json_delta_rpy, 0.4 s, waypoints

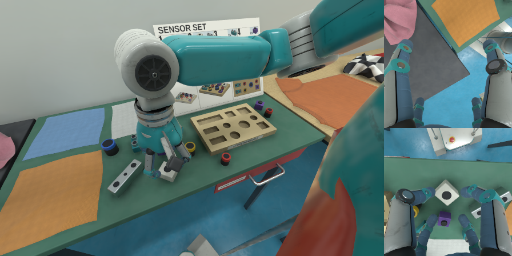R 321 -138 850, 0 1 -100, 89 47 1, 56, tips 0 -35 123, 34 0 123, 0 34 123, -34 0 123. L 459 234 1050, 0 -1 -100, -21 -98 1, 126, tips 0 73 123, 73 0 123, 0 -73 123, -73 0 123. Base. Head -42 44. Camera 137 -55 1136, 53 -48 -70, -67 -74 0

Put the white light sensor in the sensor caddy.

{"right": {"position": {"x": 5.2, "y": -3.2, "z": -50.2}, "rotation": {"roll": -1.2, "pitch": 0.0, "yaw": -0.9}, "thumb": {"thumb_x": 0.0, "thumb_y": -0.2, "thumb_z": 0.0}, "index": {"index_x": 0.4, "index_y": 0.0, "index_z": 0.1}, "middle": {"middle_x": 0.0, "middle_y": 0.4, "middle_z": 0.1}, "ring": {"ring_x": -0.3, "ring_y": 0.0, "ring_z": 0.1}}, "left": {"position": {"x": -0.1, "y": 0.0, "z": 0.2}}, "base": {"forward": -0.2, "left": 0.0, "turn_left": 0.0}, "head": {"pan": 0.1, "tilt": 0.0}}
